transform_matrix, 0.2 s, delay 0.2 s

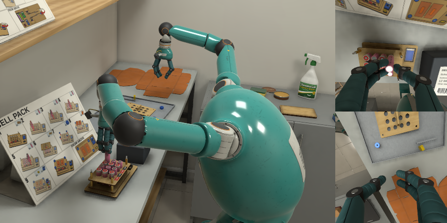R 426 -540 153, 1 0 -100, 95 -30 1, 22, tips 0 -20 145, 12 19 147, -12 19 146. L 459 201 122, -3 7 -100, -8 -99 -7, 8, tips 0 12 145, 12 -13 146, -12 -13 146. Base. Camera 28 1426 858, 17 -90 -41, -98 -21 6
right matrix: 0.304 0.953 0.014 0.426 0.953 -0.304 0.004 -0.540 0.008 0.013 -1.000 0.153; gripper: 0.022; thumb: 0.000 -0.020 0.145; index: 0.012 0.019 0.147; middle: -0.012 0.019 0.146
left matrix: 0.996 -0.082 -0.030 0.459 -0.080 -0.994 0.069 0.201 -0.035 -0.066 -0.997 0.122; gripper: 0.008; thumb: 0.000 0.012 0.145; index: 0.012 -0.013 0.146; middle: -0.012 -0.013 0.146
base: 0.000 0.000 0.000

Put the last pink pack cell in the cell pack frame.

right matrix: 0.304 0.953 0.015 0.426 0.953 -0.304 0.004 -0.540 0.008 0.013 -1.000 0.153; gripper: 0.023; middle: -0.012 0.020 0.146
left matrix: 0.996 -0.082 -0.035 0.459 -0.080 -0.994 0.070 0.201 -0.040 -0.067 -0.997 0.114; gripper: 0.000; thumb: 0.000 0.003 0.141; index: 0.012 -0.006 0.143; middle: -0.012 -0.004 0.143
